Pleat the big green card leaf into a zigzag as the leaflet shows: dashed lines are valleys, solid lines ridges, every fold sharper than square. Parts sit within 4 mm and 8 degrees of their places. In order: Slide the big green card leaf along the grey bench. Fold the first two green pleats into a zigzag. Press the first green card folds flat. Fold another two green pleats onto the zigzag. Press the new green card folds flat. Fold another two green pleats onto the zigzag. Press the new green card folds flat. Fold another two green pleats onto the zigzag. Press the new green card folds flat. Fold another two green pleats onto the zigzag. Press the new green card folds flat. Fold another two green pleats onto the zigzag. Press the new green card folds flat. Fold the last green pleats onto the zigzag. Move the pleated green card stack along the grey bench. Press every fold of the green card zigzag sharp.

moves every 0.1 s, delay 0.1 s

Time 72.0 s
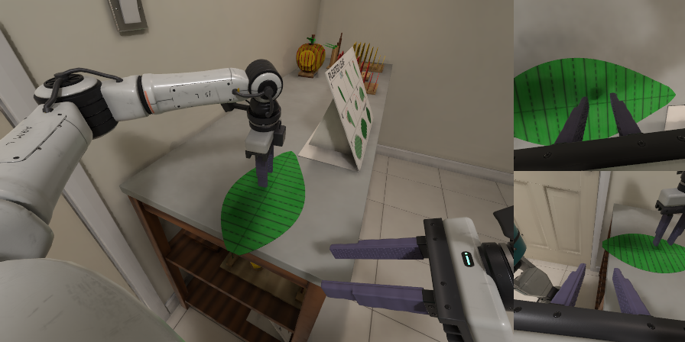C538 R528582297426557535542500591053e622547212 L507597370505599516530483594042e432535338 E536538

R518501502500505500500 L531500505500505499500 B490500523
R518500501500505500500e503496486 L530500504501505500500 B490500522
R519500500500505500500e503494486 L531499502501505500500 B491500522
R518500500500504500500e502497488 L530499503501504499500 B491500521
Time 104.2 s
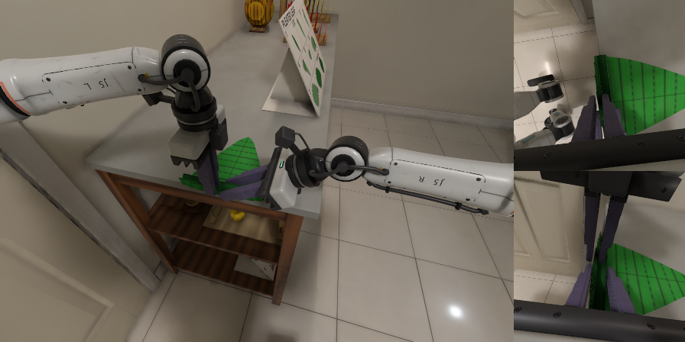C546 R482600333421557522526499597029e600551282 L475597332500600500525500597013e405534306 E510546

R499503497499499499490 L500496501
R499502498499500500490 L500498502
L501499502
R501502501499501500490 L501499501499500500511
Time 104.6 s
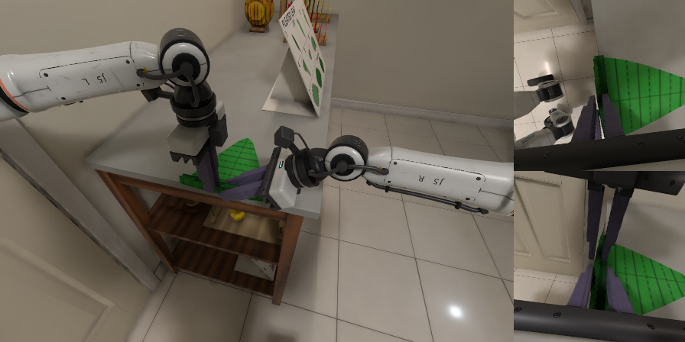C546 R481600333421557521525500597020e600551282 L475596333500600500525500597013e405533306 E510546

R500501500500500500490 L500499502
R500501499500500500493 L500498502500500500500
R500501499499500500495 L501497502
R500501500499500500495 L501500501
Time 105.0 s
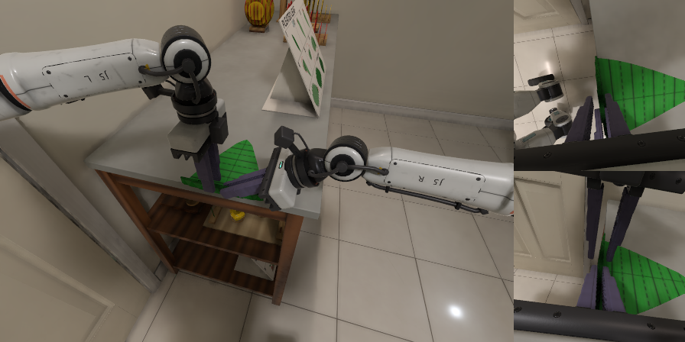C546 R482600333421557521525500597009e600551282 L475595334500600500525500597024e406533306 E510546

R500501500 L500504500
L499509500
L499511500
L500509500500500500476
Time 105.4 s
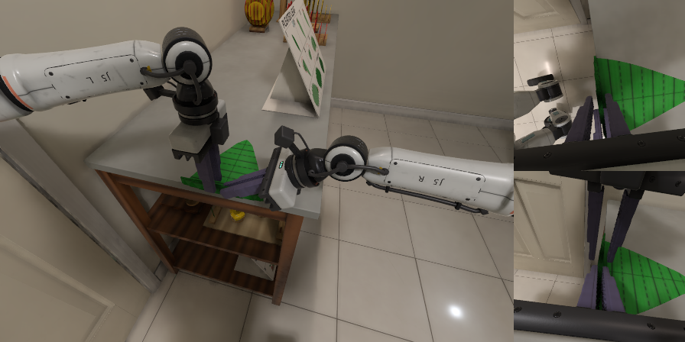C546 R482600333421557521525500597009e600551282 L475598334500600500525500597024e406534306 E510546

L501505501
hold
L500501500
hold
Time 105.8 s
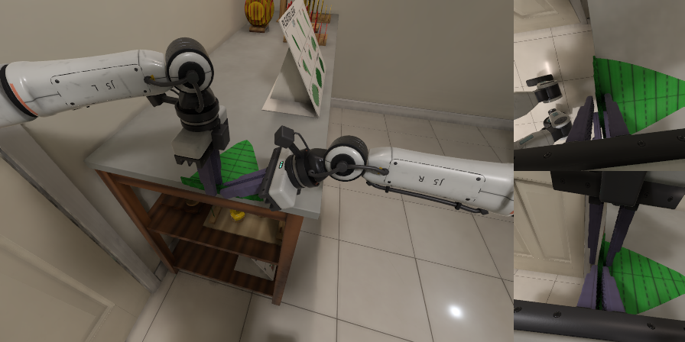C546 R482600333421557521525500597009e600551282 L475599334500600500525500597009e406535306 E510546

hold
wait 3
R500501500500500499540
R500501500500500499540
R500501500500500500540
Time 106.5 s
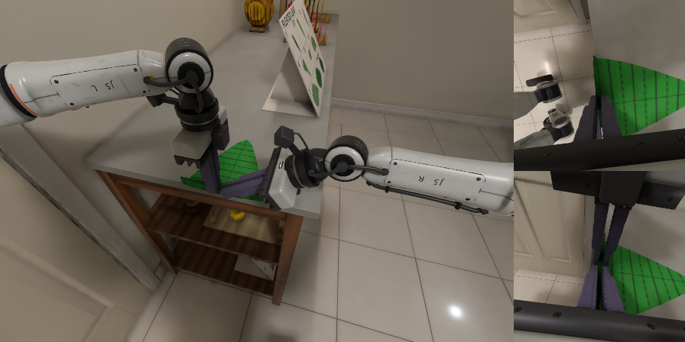C546 R481600333421557521525500597017e600551282 L475599334500600500525500597009e406535306 E510546

R500501501500500500540
R500501500499500499526
hold
hold
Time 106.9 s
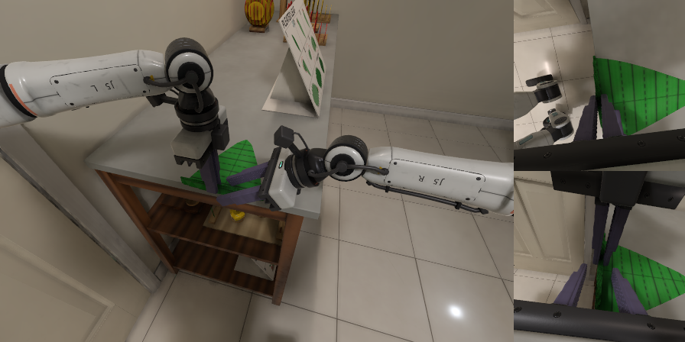C546 R482600333421558521525500597049e600551282 L475599334500600500525500597009e406535306 E510546

R500501500500500500500
hold
hold
L499501498
R499499498 L497501489
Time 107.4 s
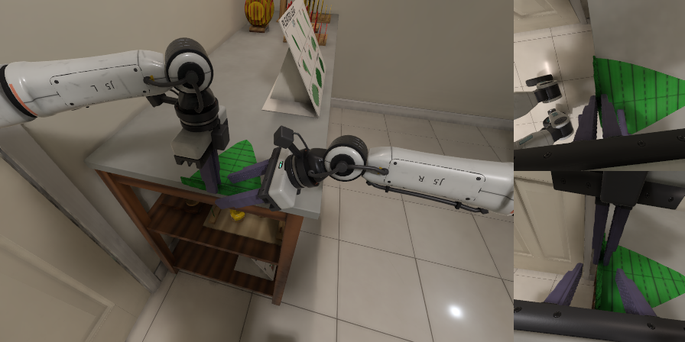C546 R482600333421557521525500597065e600550282 L475599334500600500525500597009e406535306 E510546

R498498495 L495501480
L496501484e493496496
R500500500e500497501 L498501494e496496499
R500505501 L500502499
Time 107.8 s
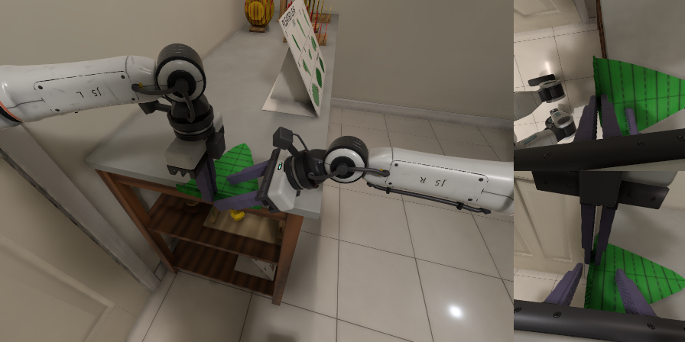C546 R481599331421558521525500597065e600549282 L474599328500600500525500597009e403533305 E510546

R500509500 L500506501
R500510499 L501510504
R501511499 L501511507
L502506509
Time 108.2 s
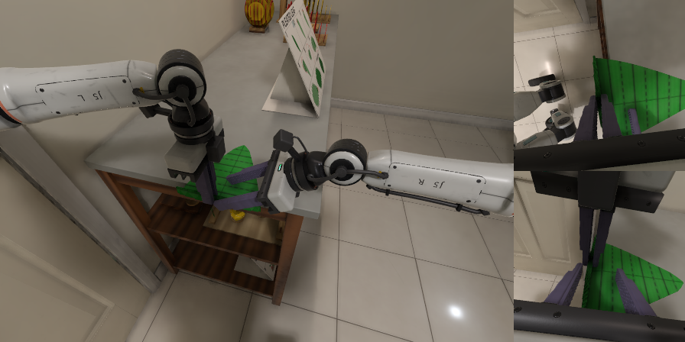C546 R481600332420556522525498597065e600550282 L474603329500600499525501597009e403535305 E510546

L502499509
L503492510
R501510498497500498477 L503488509
R502507499 L502487507
